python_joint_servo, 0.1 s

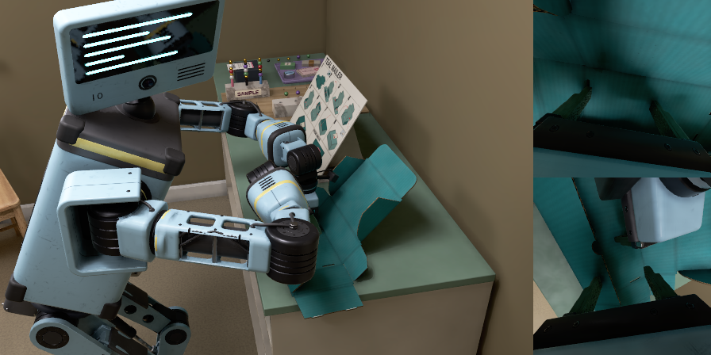R joints 114 26 -97 120 57 -86 5, 469 -61 64, 42 1 -91, 91 2 42, 74. L joints 101 20 -83 92 73 -91 72, 503 53 15, 1 0 -100, 1 -100 0, 102. Torso joints 386. Base. Camera 233 -1115 918, 12 84 -53, 98 -17 -5
right.servo_j([1.984, 0.449, -1.695, 2.090, 0.993, -1.503, 0.095])
right.gripper.move(0.074)
left.servo_j([1.763, 0.340, -1.453, 1.608, 1.279, -1.592, 1.252])
left.gripper.move(0.102)
torso.move(0.386)
base.move(0.000, 0.000, 0.000)

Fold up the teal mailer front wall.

right.servo_j([1.981, 0.448, -1.701, 2.084, 0.977, -1.501, 0.098])
left.servo_j([1.754, 0.341, -1.461, 1.605, 1.275, -1.584, 1.243])
